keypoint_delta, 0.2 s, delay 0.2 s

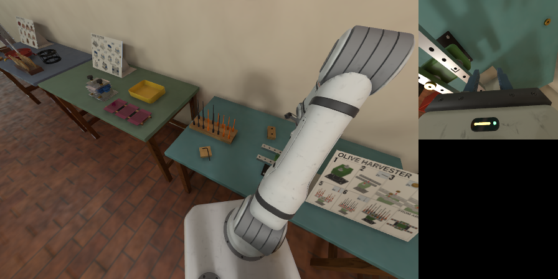R 460 625 462, 28 96 -5, 79 -20 58, 40. Base. Camera 808, 0 79 62, 100 0 0

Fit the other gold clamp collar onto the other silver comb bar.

R583546575476504545499501471 B500500500
